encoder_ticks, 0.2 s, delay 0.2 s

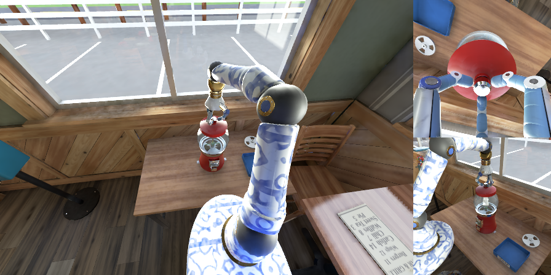R joints 21 29 37 82 -17 75 -68, 557 38 398, 0 1 -100, 9 100 1, 35, tips 0 -26 132, 22 13 132, -22 12 132. Torso joints 581. Base. Head -7 49. Camera 18 141 883, 66 -8 -75, -12 -99 0
2292,2383,2474,2977,1851,2898,1278,35,0,-26,132,22,13,132,-22,12,132,581,0,0,2048,1969,2601

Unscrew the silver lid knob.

2217,2363,2358,2974,1910,2890,1805,36,0,-26,132,23,13,132,-23,13,133,580,0,0,2048,1969,2601
